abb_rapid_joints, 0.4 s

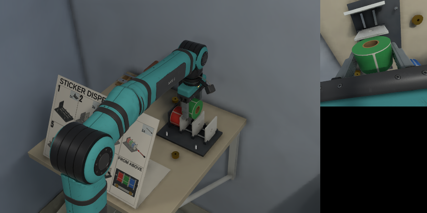R joints 8 3 98 0 78 -84, 683 -86 936, -1 0 -100, -97 23 1, 69. Base. Camera -402 -466 1946, 69 32 -65, 38 -92 -5
MoveAbsJ [7.9,3.4,98.4,0.1,78.4,-84.4], vmax, fine, tool0;
g_MoveTo 69.1;
Set_base [0.0,0.0,0.0];

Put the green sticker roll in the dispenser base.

MoveAbsJ [7.9,4.2,102.9,0.1,73.0,-84.3], vmax, fine, tool0;
g_MoveTo 59.3;
Set_base [0.1,0.1,0.0];
